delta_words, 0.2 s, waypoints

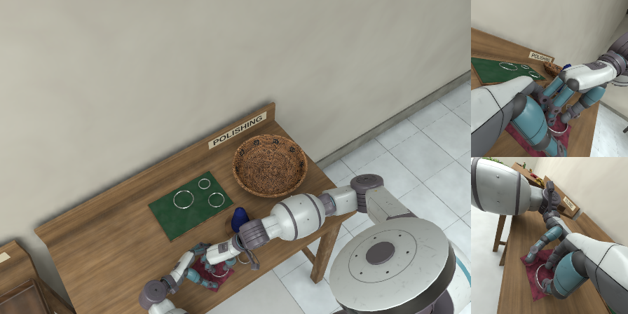R -114 1589 621, -6 100 -1, -100 -6 -4, 25, tips 22 36 152, 30 81 155, 6 82 154. L -138 1599 626, 84 53 8, 3 11 -99, 118, tips 24 8 152, 30 -130 153, 6 -130 154. Base. Camera 1619, -3 82 57, 100 4 0

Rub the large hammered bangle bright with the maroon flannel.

R down 1 tipaway 0 open 59t503462501i502522502m497521503 L right 1 down 7 tipaway 0 close 6t495494503i500504501m498503501 B500500500
